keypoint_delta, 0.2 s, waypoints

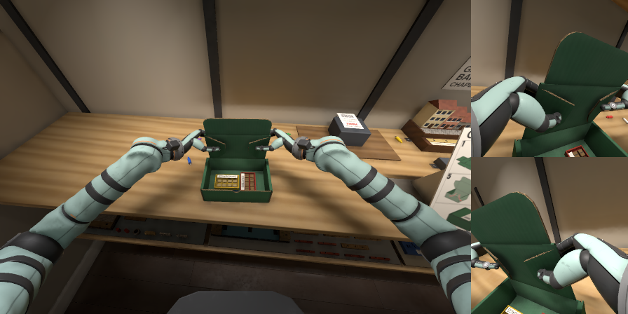R 70 360 390, -89 46 0, -7 -14 99, 4, tips 14 29 103, 18 45 103, 3 46 104. L -57 362 389, 89 46 1, -6 14 -99, 9, tips 13 -29 103, 17 -50 103, 4 -51 104. Base. Head 0 39. Camera 1362, 0 73 69, 100 0 0

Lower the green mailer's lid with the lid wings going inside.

R499514483501500504499498494t500519492i499486494m500494498 L500512482499500508501499490t500489496i499510497m500507498 B500500500 E503500
